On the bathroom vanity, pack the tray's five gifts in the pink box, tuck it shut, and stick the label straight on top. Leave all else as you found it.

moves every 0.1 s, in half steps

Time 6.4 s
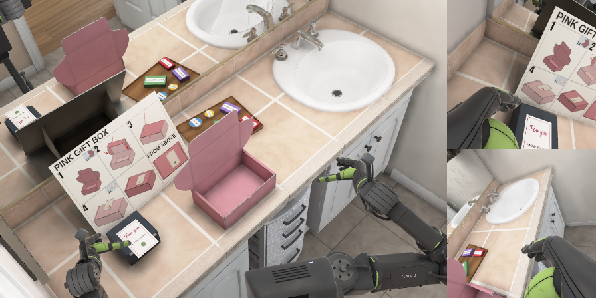C551 R561782457424548544560528575096t515488623i521606624m504606625r487607622l472604602e633803393 L402798413551556565586464464096t515512623i521394624m504394625r487393622l472396602e424826338

R498498498 L498500498
R498494498 L498496500
R498486500e500488500 L498486500e500488500
R498474500e500474498 L498474500e500474500
R498462500e500464500 L498462498e500464500
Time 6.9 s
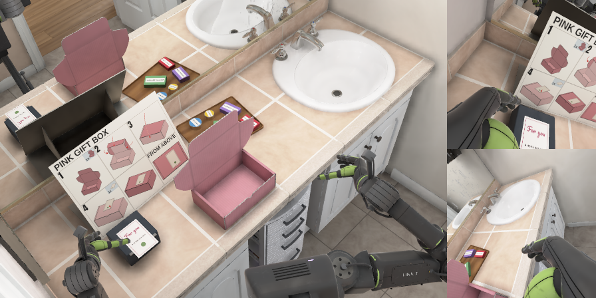C551 R561778457424548544560528575096t515488623i521606624m504606625r487607622l472604602e633800393 L402794413551556565586464464096t515512623i521394624m504394625r487393622l472396602e423823338

R498452498e500456504 L498454498e500456502
R498446498e500452506 L498448498e498450504
R498452498e500454502 L498454500e500454502
R498454500e500458500 L498456500e500458500
R498456500e500458500 L500458498e500458500
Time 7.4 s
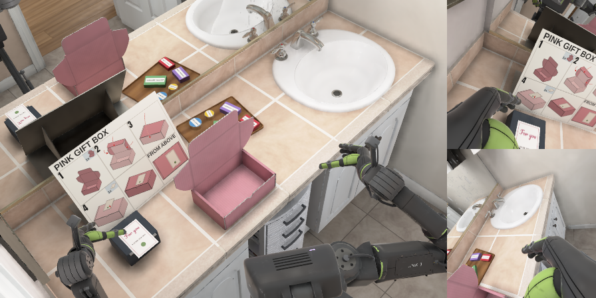C551 R561765458424548544560528575096t515488623i521606624m504606625r487607622l472604602e633788394 L402781413551556565586464464096t515512623i521394624m504394625r487393622l472396602e423810338

R498460498e500460498 L498460498e500460500
R498460498e500462498 L498462498e500462500
R498460498e500462500 L498462498e500462500
R498460498e500462500 L498460498e500462500
R498462498e500464498 L498464500e500464500
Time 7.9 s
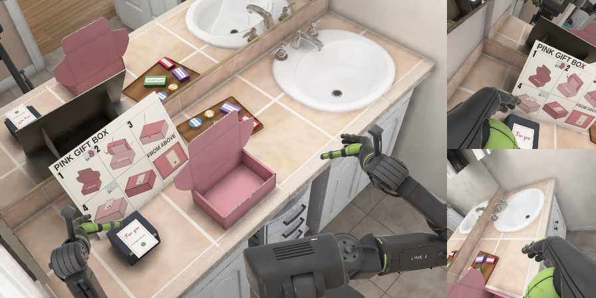C551 R561754458424548544560528575096t515488623i521606624m504606625r487607622l472604602e633777394 L402770413551556565586464464096t515512623i521394624m504394625r487393622l472396602e423800338

R498462498e500464500 L500464500e500464500
R498462498e500466500 L500464498e502464500
R498458498e500462500 L498458498e502460500
R498456498e500458498 L498456498e500456500
R500458498e500460496 L498460498e500460498
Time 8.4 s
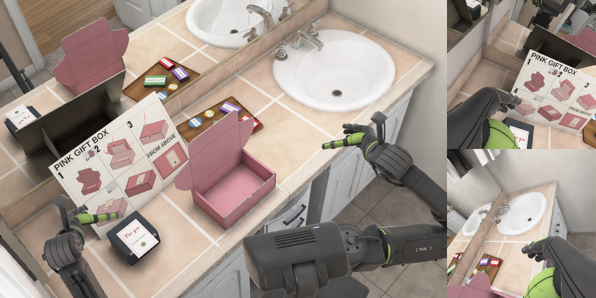C551 R561744458424548544560528575096t515488623i521606624m504606625r487607622l472604602e633766394 L402760413551556565586464464096t515512623i521394624m504394625r487393622l472396602e423789338

R500468498e500468492 L498468498e502468496
R498480498e500480494 L500482498e504480498
hold
hold
hold
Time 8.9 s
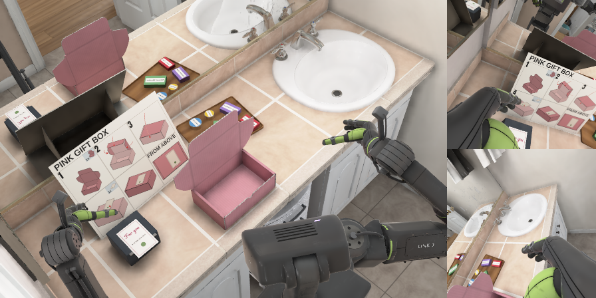C551 R560741458424548544560528575096t515488623i521606624m504606625r487607622l472604602e633762393 L402757413551556565586464464096t515512623i521394624m504394625r487393622l472396602e424785337

R500496498
hold
B500499500
B502493499
B505485497
B508476495
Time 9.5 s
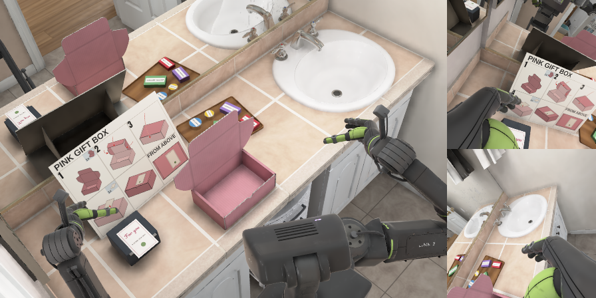C551 R562740459424548544561527575096t515488623i521606624m504606625r487607622l472604602e634762395 L403757415551556565586464463096t515512623i521394624m504394625r487393622l472396602e425785341

B511467494
B514459493
B515453491
B517448490
B518444490
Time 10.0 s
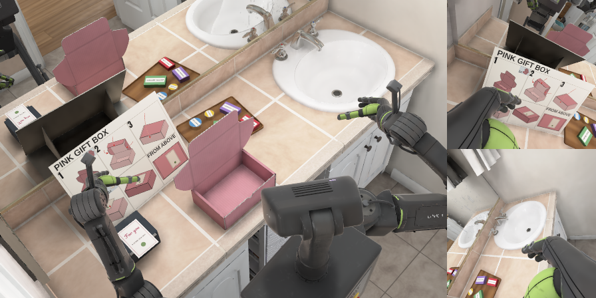C551 R575740481425548546563528573096t515488623i521606624m504606625r487607622l472604602e645762414 L415757442553556564585464461096t515512623i521394624m504394625r487393622l472396602e434784366

B519441490
B519440489
B519440489
B519442489
B518445490
